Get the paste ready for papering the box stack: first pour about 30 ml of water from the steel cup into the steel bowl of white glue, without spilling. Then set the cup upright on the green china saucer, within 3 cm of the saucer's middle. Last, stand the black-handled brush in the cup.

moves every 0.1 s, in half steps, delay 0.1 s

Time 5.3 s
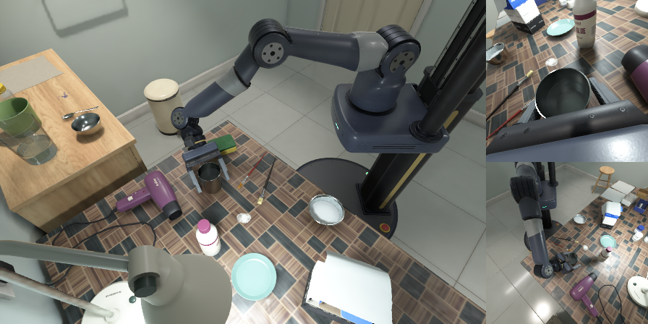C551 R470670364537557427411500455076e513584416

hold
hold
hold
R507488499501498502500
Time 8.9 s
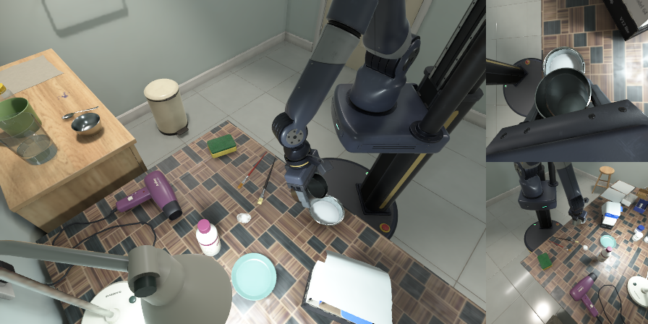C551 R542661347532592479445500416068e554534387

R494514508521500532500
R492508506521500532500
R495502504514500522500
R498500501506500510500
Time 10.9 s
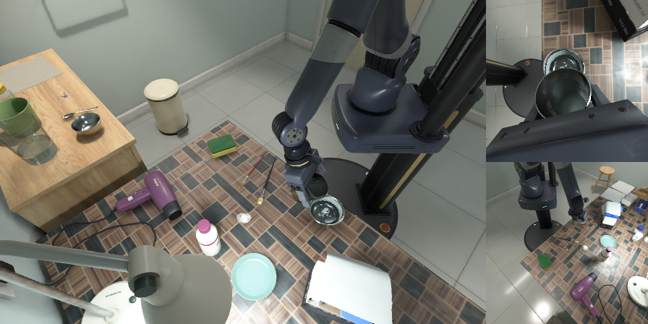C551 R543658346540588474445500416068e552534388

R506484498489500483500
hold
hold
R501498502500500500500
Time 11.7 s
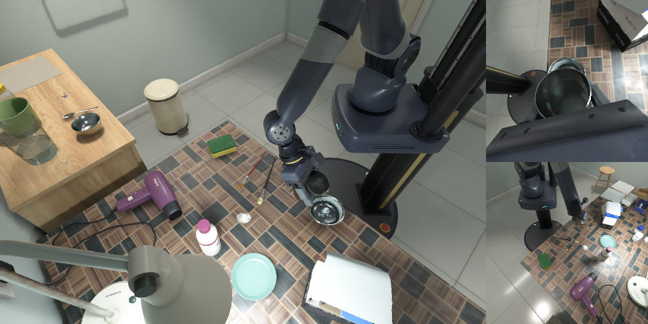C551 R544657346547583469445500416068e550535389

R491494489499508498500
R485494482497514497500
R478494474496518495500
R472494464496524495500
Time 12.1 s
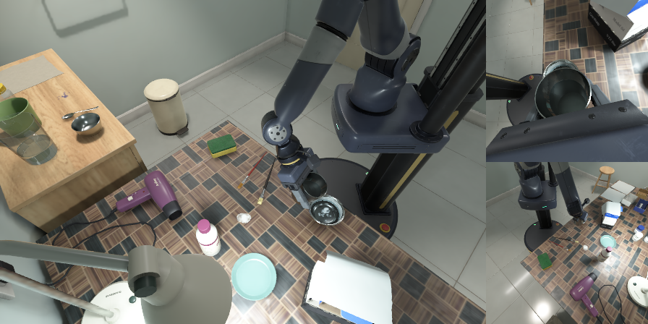C551 R541656341546581463438500422068e549536389

R465494456493528495500
R462494451492532494500
R456494448492534494500
R455496446492534494500
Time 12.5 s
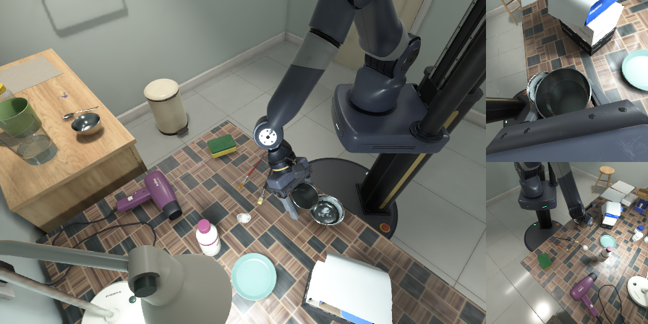C551 R532655331540577450422500438068e546539388

R455496446490536495500
R455498446490536495500
R454500445490536498500
R455502446490534498500
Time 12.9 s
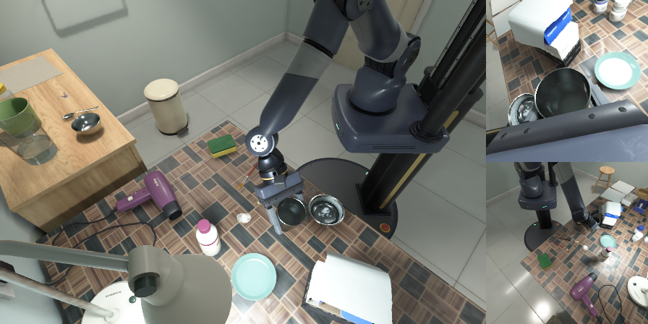C551 R522655318527572436408500461068e544544385

R455502449490534498500
R455504449490536498500
R455508449489536499500
R455510449489536499500
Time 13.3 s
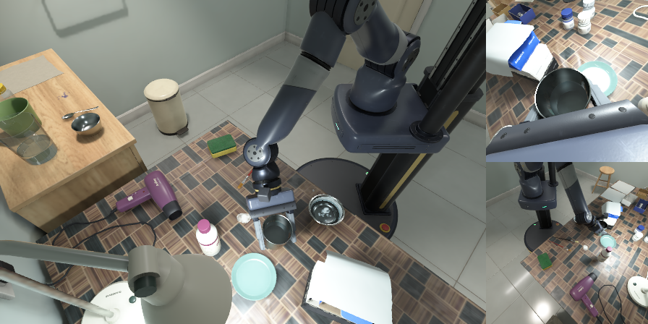C551 R513656308513567427402500483068e543547382

R454512452490534501500
R458514457490532501500
R462516461490530501500
R470516468493526501500
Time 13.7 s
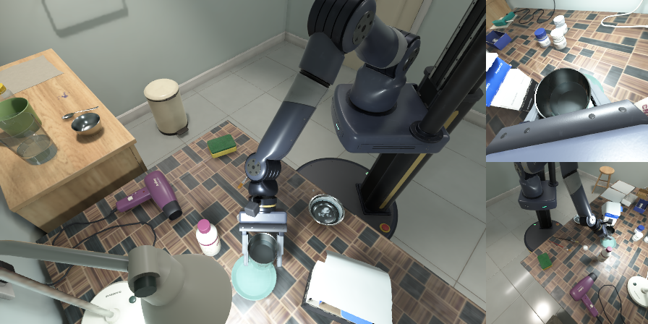C551 R503660298495561421400501507068e542553377

R477514475494520502500
R484510484496514501500
R489508491498510501500
R496502495498506501500
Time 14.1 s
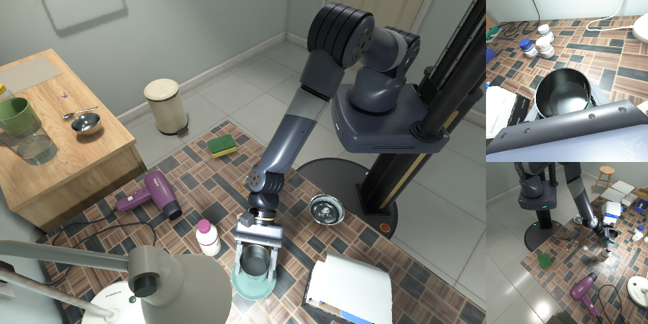C551 R498663292483558420402501522068e542559372

hold
hold
hold
R501502502
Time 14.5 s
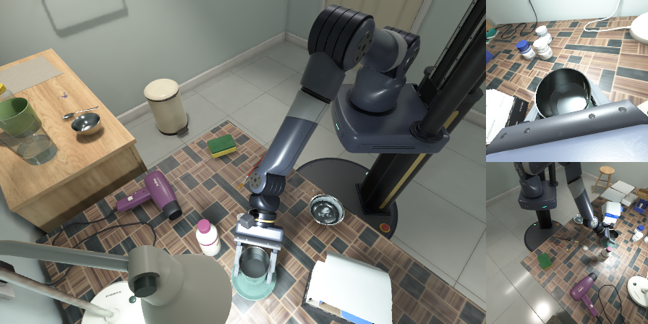C551 R498663292482557420403500523068e542560372

R500508500
R500514497
R500518497
R502516499
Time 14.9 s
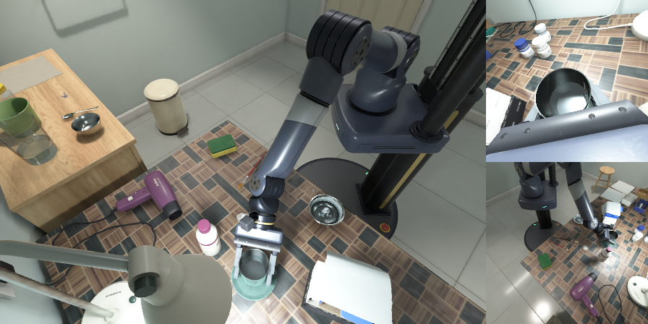C551 R498667291482557420403500523068e542563370

R502512499498500501522
hold
R501500502
hold
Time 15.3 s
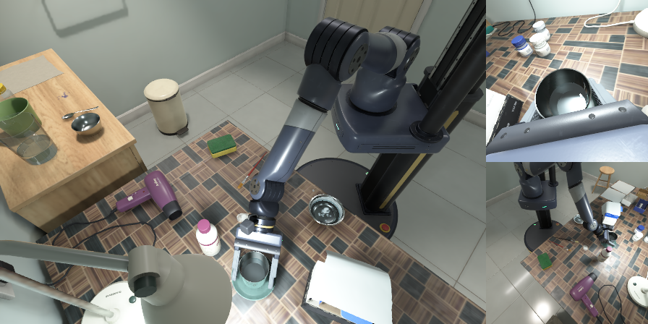C551 R498669291481557420403500523088e541564370

hold
hold
hold
hold
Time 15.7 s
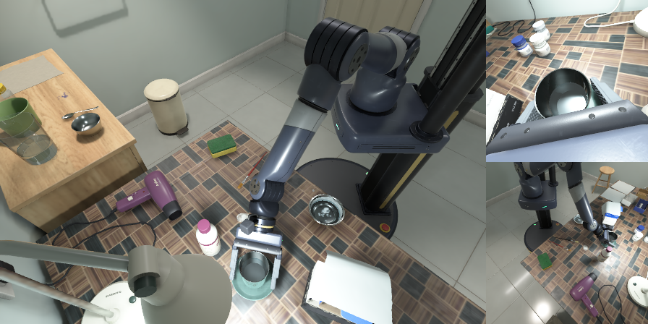C551 R498669291481557420403500523090e541564370

R505488512
R508478525500500500509
R509462542
R512454555
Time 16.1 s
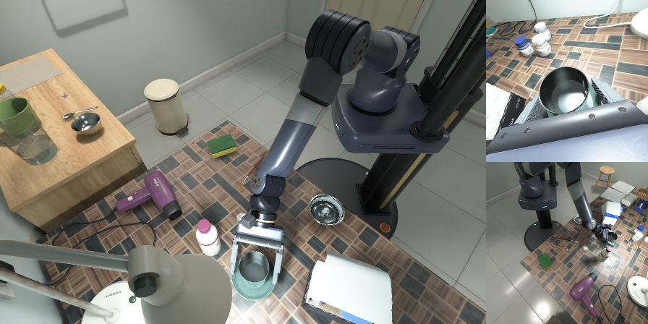C551 R499665296481557420403500523099e542559373

R517450570503502500495
R520452583503502500485
R520462595502502499500
R522474604504504499486
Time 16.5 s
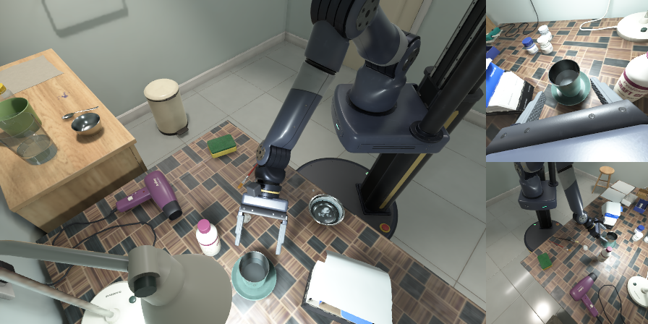C551 R502655313480558421403500524084e544546383

R522486607506504498500
R523492608506504498492
R522500610504504499500
R523504611504506499493
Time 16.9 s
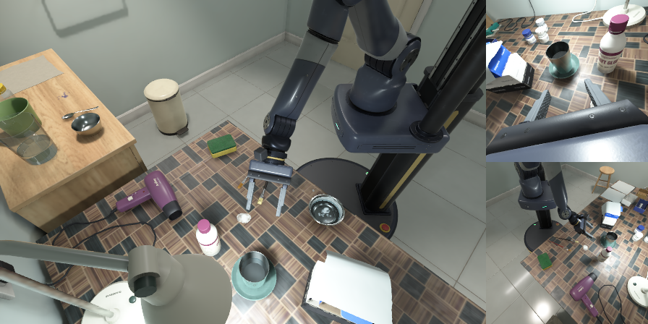C551 R507653337478561424404500528068e544538395

R522508610506506498500
R522510610506504498492
R522516610506504498500
R522520607506506498488
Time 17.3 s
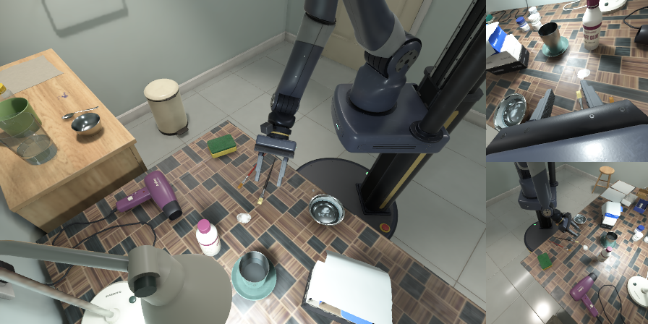C551 R512656360476564428405500531053e540535408

R520524595
R516526581504504499495
R511524559
R508518540502502499500
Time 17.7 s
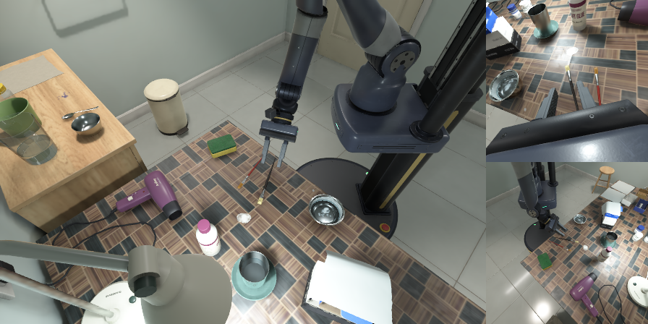C551 R515661378474567430406499534040e535538420

R507510520
hold
hold
hold
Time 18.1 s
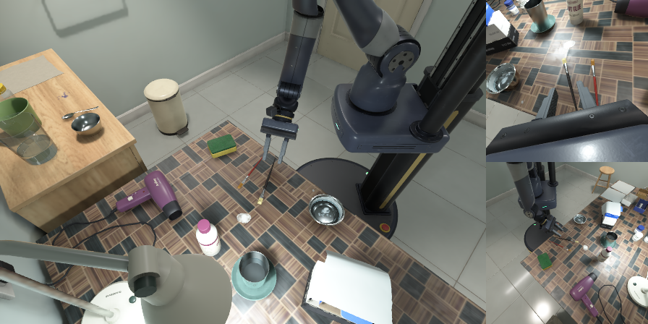C551 R516663380474567430406500535040e534539422

hold
R499510498500500500497
R496526495500500500492
R495542491500498500500
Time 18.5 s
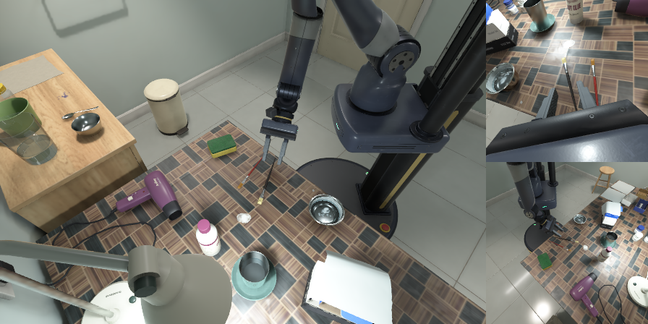C551 R515664380474567430406500535035e533540422

R495550488501498502493
R497546490
R498536494500498500497
R500524500
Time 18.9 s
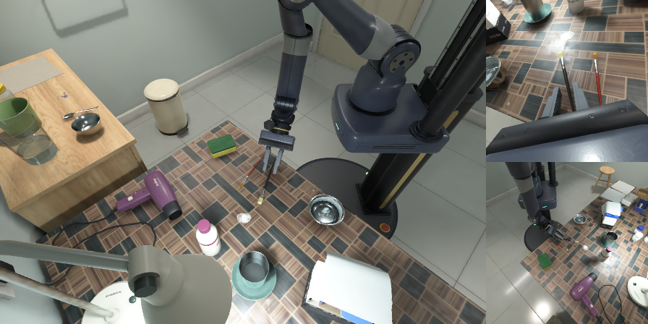C551 R514675378475567430406500533022e525552419

R501516502
hold
hold
R501500502500500500478
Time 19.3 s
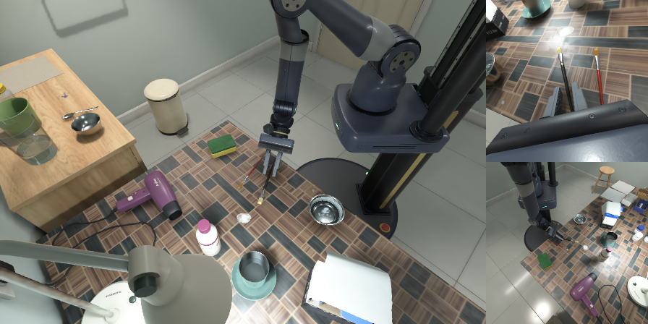C551 R514677378475567430406500533022e524554419

hold
hold
hold
hold
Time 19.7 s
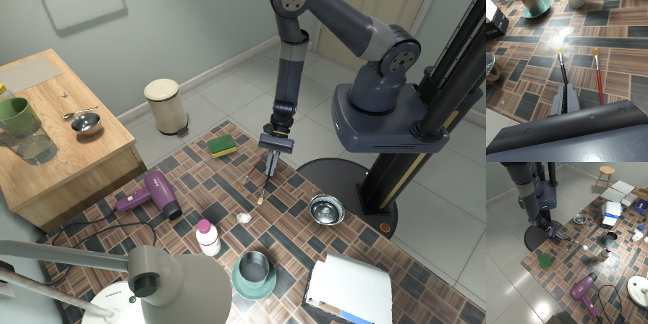C551 R514677378475567430406500533005e524554419

hold
R499490498503500500500
R497478497504496502500
R492466494505490506500
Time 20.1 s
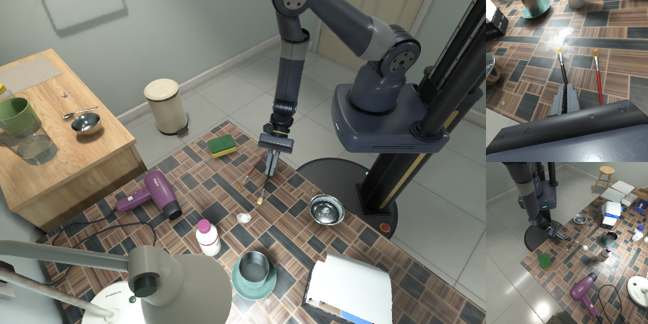C551 R514675377476568431405499532005e526551418

R487458488509486508500
R480452480515480511500
R477452475517476514500
R474454472519474516500
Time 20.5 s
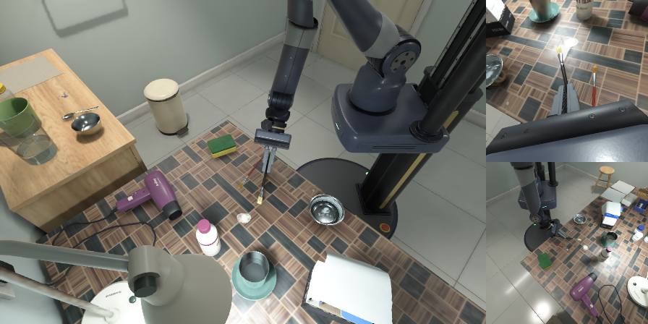C551 R510666373479573435402488518005e534540415

R473458471519474516500
R473458465519474516500
R475460464519474516500
R475460461519474516500
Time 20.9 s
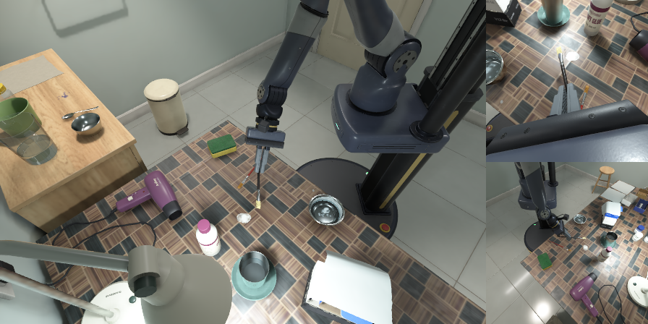C551 R504658367483579441403477499005e541533411

R475460458519474516500
R475460455519472516500
R477460454519472516500
R478460453519474516500
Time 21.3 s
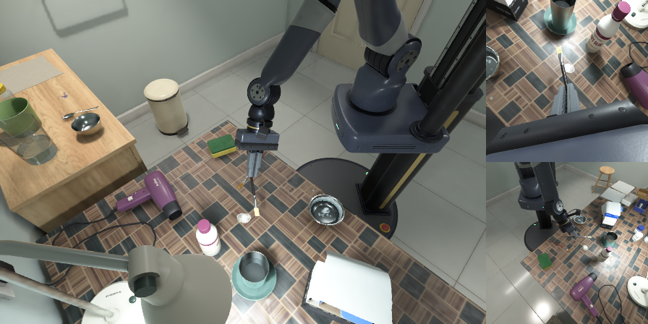C551 R499650357484585449408468475005e549529406

R482462450519474516500
R482464447519472516500
R482464447519472516500
R483464446519472516500
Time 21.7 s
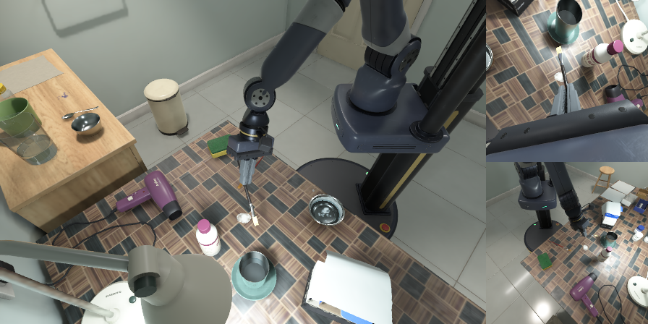C551 R494641346483589459420463453005e553527400

R486468446519474516500
R486468443519474516500
R488468439519472516500
R491472440520472517500
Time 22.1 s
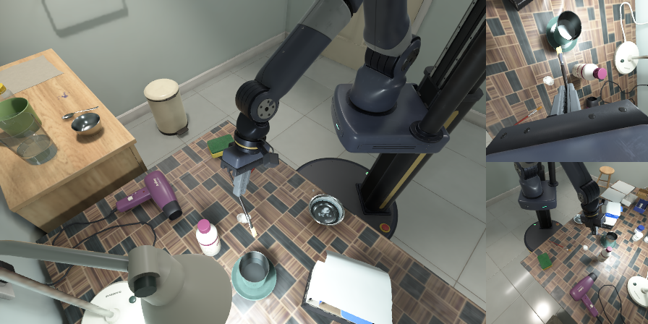C551 R491634333480593468436463433005e556528394

R491476440519474516500
R492478438519474516500
R494482437519474516500
R498486444516476516500
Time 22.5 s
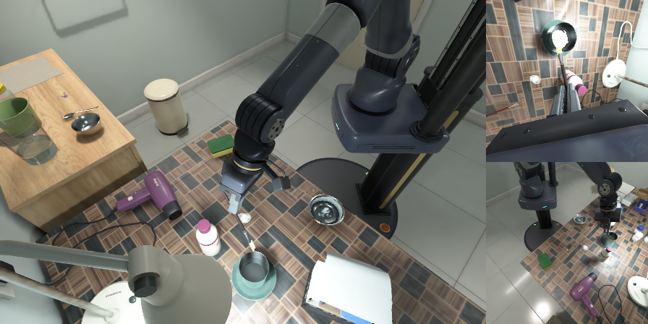C551 R489629318473594479458469415005e557534383

R498490452513478512500
R499494464511484509500
R499498477508490506500
R501498489
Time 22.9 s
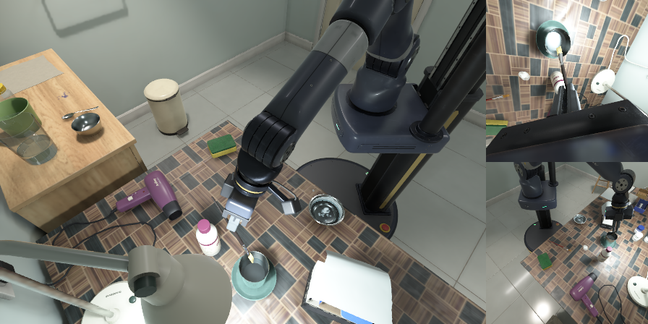C551 R488628309468593483471474408005e557538377

hold
hold
hold
R504510502
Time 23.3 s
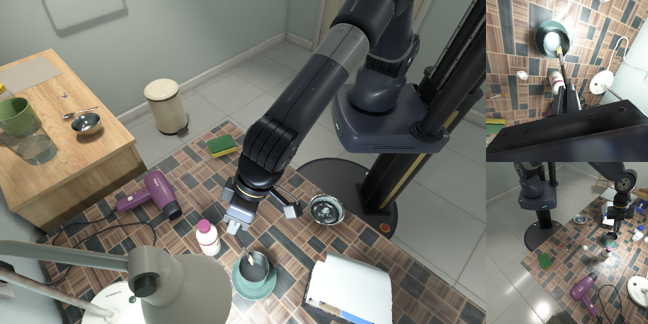C551 R488628309468593483471474408005e557539377

R507524499
R512540495
R515552493
R516560491500498500500
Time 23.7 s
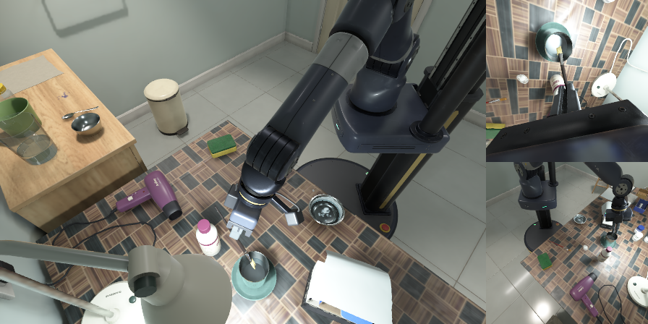C551 R490635308468593483471474408005e557540375

R515560493
R513552494
R510540494
R507524496
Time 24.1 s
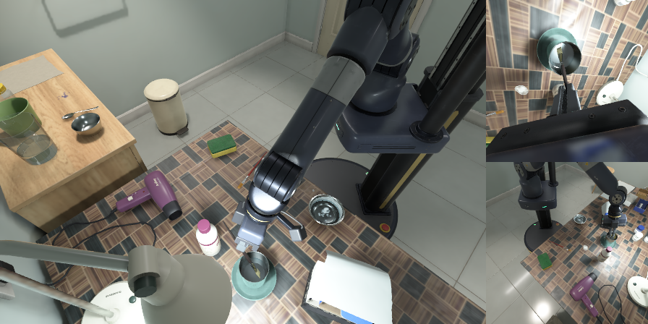C551 R492647306469593483472474408005e555545371

R504514499
hold
hold
hold
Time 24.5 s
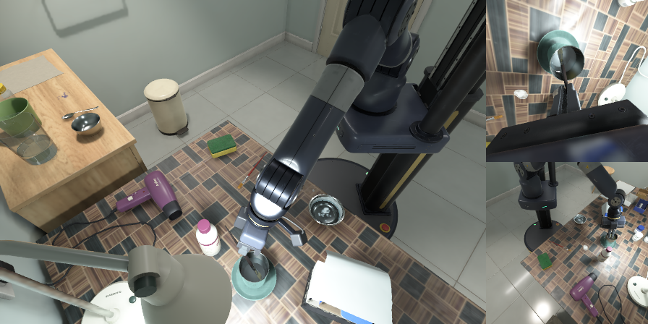C551 R493650305469593483472474408005e555547369

R501498502500500500519
hold
hold
hold
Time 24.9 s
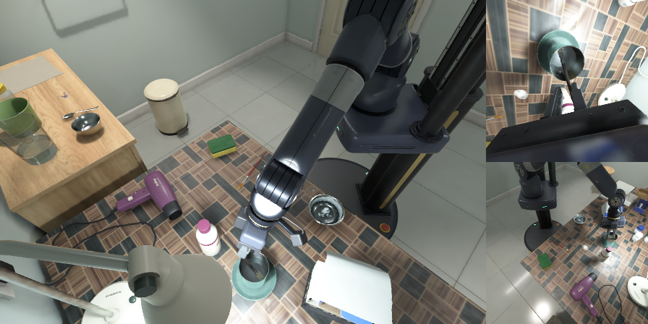C551 R493650305469594483472474408024e555548369

R503494503
R505486503
R510472505498500501515
R513458510
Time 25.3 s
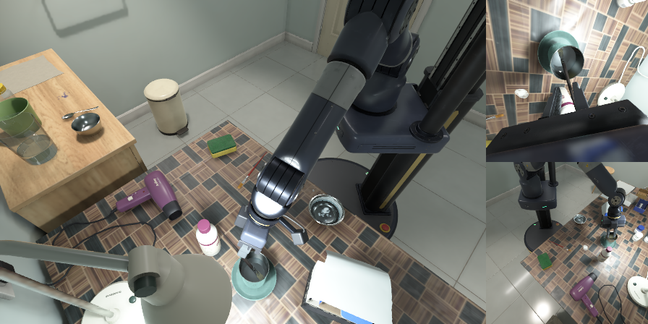C551 R494648305469593483472474408025e555547370

R517440511500500500533
R520424512
R520412512500500500539
R522408513
